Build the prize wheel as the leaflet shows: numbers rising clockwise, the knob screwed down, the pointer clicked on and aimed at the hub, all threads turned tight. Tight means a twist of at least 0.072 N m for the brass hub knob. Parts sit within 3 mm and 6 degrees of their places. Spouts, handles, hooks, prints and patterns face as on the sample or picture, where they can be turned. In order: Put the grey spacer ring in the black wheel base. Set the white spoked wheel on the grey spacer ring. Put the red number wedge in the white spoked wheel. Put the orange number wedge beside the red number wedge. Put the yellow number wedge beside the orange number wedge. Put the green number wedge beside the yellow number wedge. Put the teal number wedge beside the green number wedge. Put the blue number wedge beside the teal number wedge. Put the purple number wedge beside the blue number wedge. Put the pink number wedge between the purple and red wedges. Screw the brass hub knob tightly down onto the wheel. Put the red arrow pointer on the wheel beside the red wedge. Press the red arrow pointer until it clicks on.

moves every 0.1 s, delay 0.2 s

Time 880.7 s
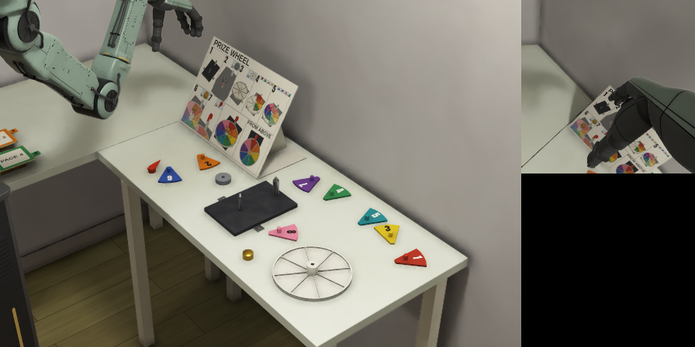C535 R435763802500600500563500578115t519487648i527625649m505626650r484626645e393764719

hold
Rm500498500
Ri497500500m500477498r500488501
Ri495500500m501448482r500451492
Ri493500499m502435455r502430465
Rm502452449r503439438
Rm502479463r504471444
Rm501495485
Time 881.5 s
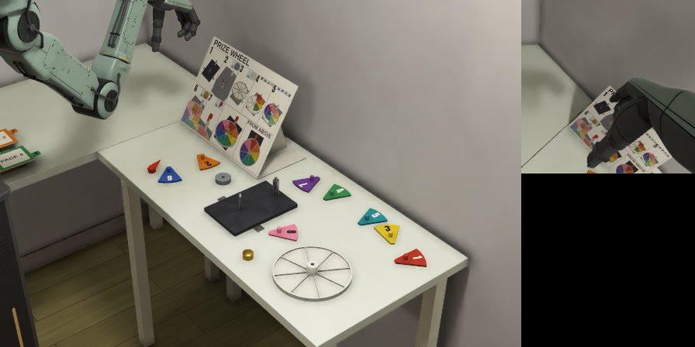C535 R435763802500600500563500578093t519487648i522624649m506574631r483577636e393764719

Rm501498492
Rm500500494
Rm500500496r500500499 B500500498
B500500494
B500500488
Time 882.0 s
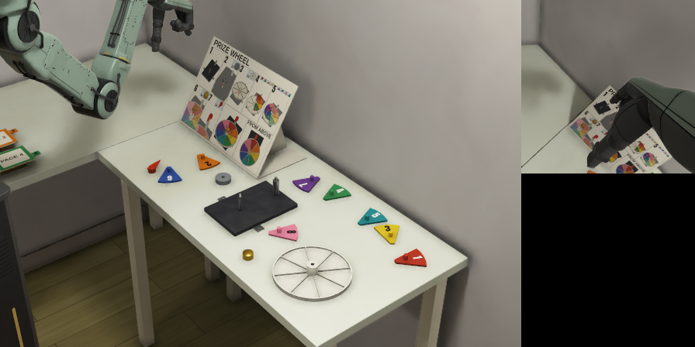C535 R436763802500600500563500578081t520487647i520621650m508552590r487548581e393764719

B500500481
B500500475
R501500499 B500500470
B500500465
B500500460
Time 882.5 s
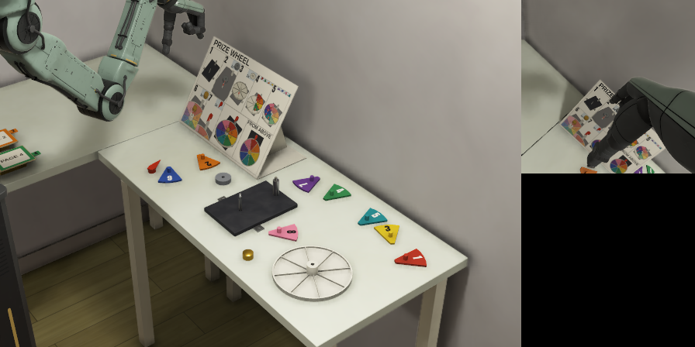C535 R444763797500600500567500574081t520487647i520621650m508552590r487548580e397764717

B500500455
R501500499 B500500450
B500500446
B500500443
B500500440
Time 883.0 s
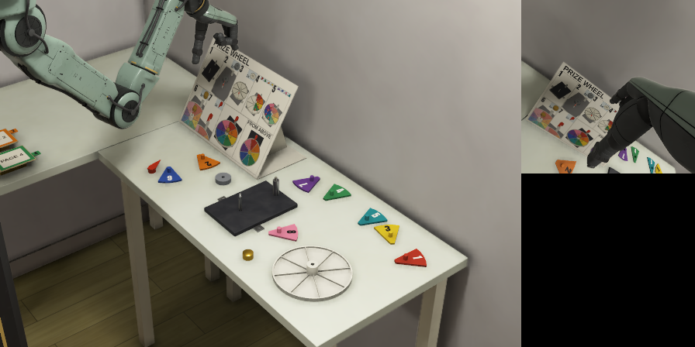C535 R471763778500600500579500561081t520487647i520621650m508552590r487548580e409764708

B500500437
B500500435
B500500433
B500500432
B500500431
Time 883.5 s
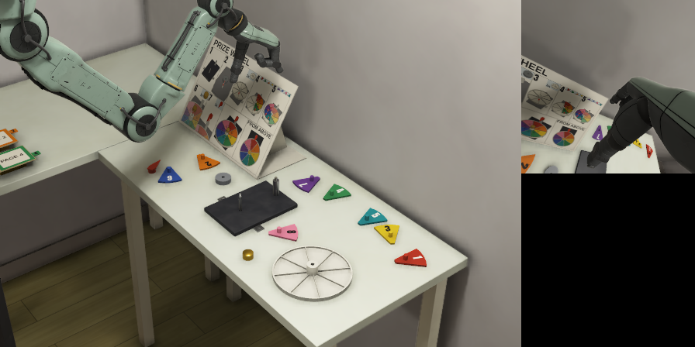C535 R499763746500600500591500541081t520487647i520621650m508552590r487548580e422764693

B500500432
B500500432
B500500433
B500500434
B500500437
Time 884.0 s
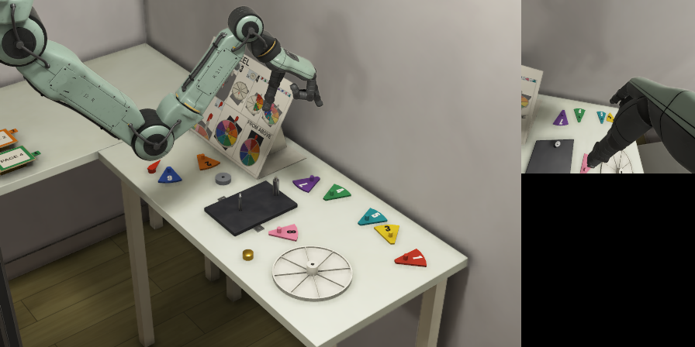C535 R519763709500600500598500518081t520487647i520621650m508552590r487548580e433764674

B500500439
B500500442
B500500445
B500500449
B500500454
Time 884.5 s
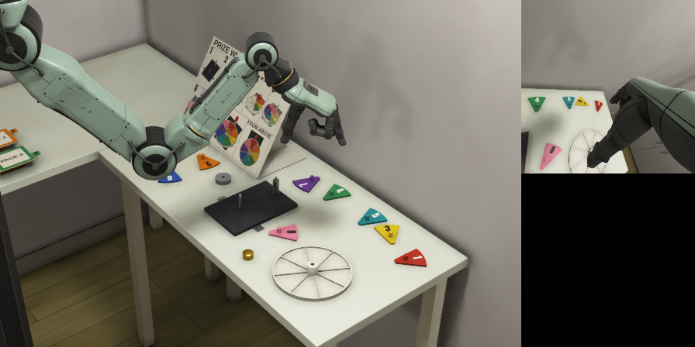C535 R530763664500600500600500492081t520487647i520621650m508552590r487548580e438764654

B500500459
B500500464
B500500469
R500500501 B500500474
B500500480
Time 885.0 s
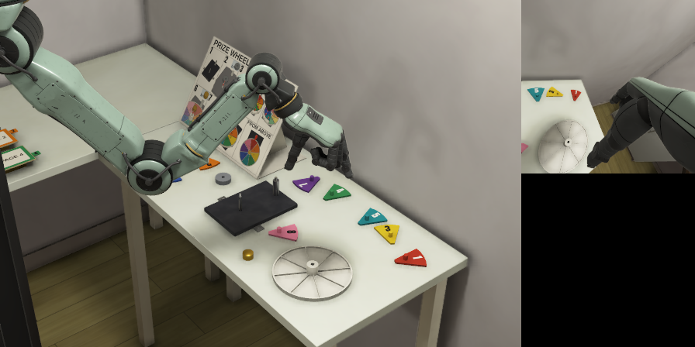C535 R531763637500600500597500477081t520487647i520621650m508552590r487548580e438764639

B500500486
R500500501 B500500492
B501500497
B507500500
B517500501
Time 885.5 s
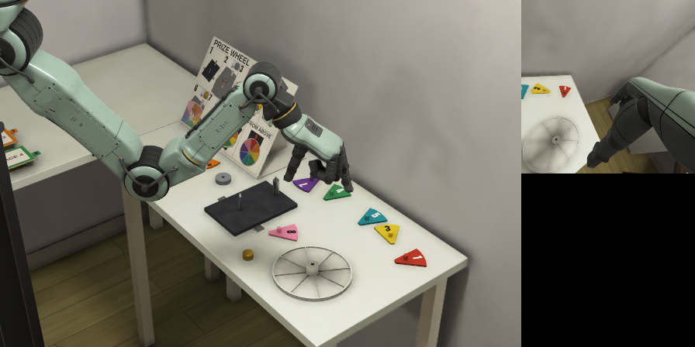C535 R531763625500600500595500470081t520487647i520621650m508552590r487548580e438764633

B527500501
R504502499 B536500500
B544500500
B550500500
B554500500
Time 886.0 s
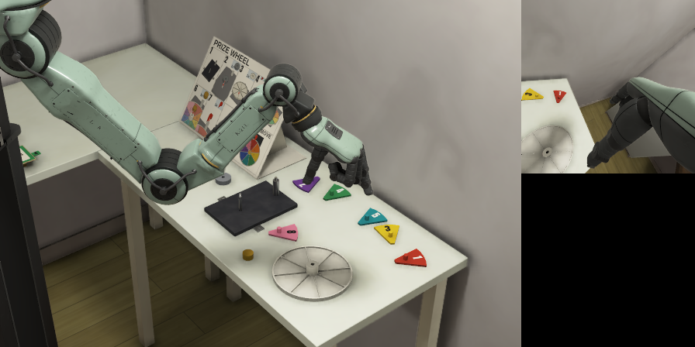C535 R543763621500600500595500470081t520487647i520621650m508552590r487548580e448764630

B557500500
B559500500
B558500500
B556500500
B553500500
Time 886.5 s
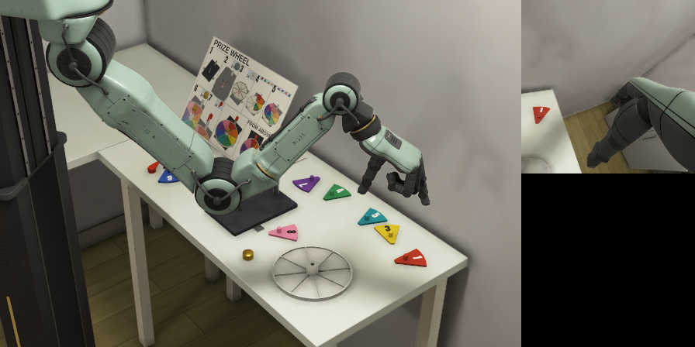C535 R570763613500600500595500470081t520487647i520621650m508552590r487548580e477764621

B547500499
B540500499
B532500500
B523500500
B513500500
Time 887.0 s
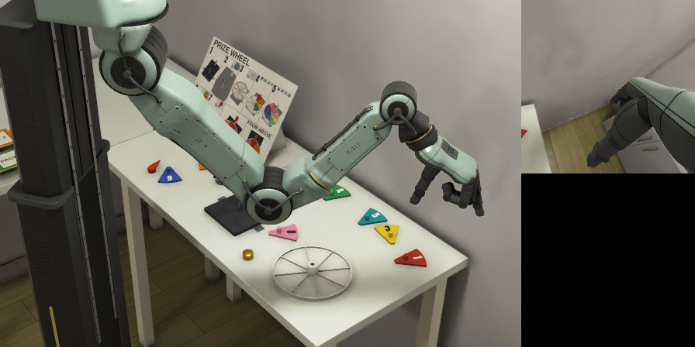C535 R596763604500600500595500470081t520487647i520621650m508552590r487548580e503764613

hold
hold
hold
R500500500
hold
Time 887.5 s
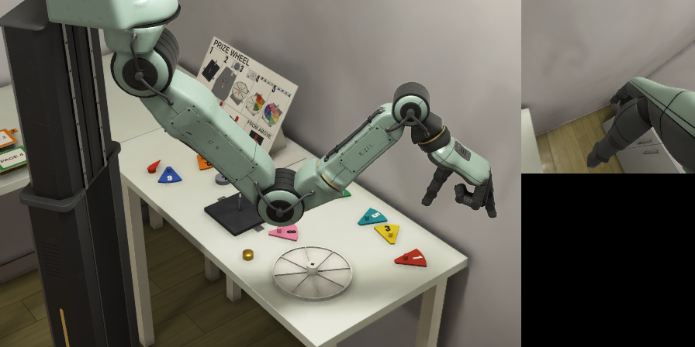C535 R602763602500600500595500470081t520487647i520621650m508552590r487548580e510764611

hold
hold
hold
R500498500
R500494500e500494500
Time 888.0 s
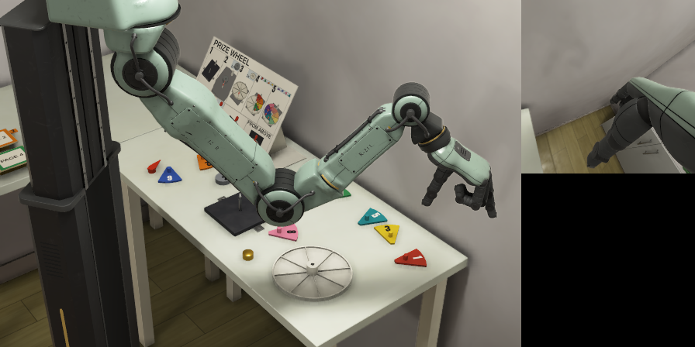C535 R602763602500600500595500470081t520487647i520621650m508552590r487548580e509764611

R500487500e499486500
R500479500e500480500
R499474500e503477500
R499475500e503478500
R500479500e501480500
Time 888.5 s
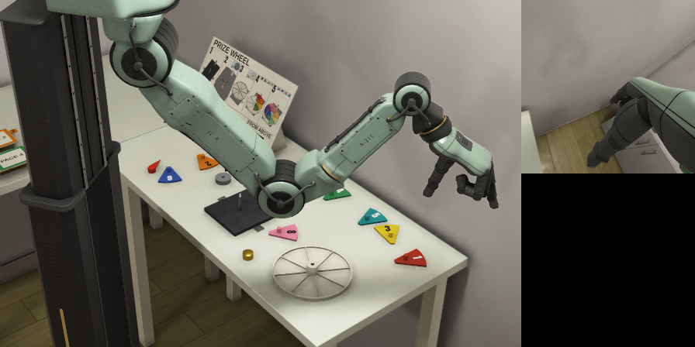C535 R602756602500600500595500470081t520487647i520621650m508552590r487548580e510759611

R501482500e500481500
R501482500e500481500
R500481500e499481500
R499480500e499480500
R500483500e498481500
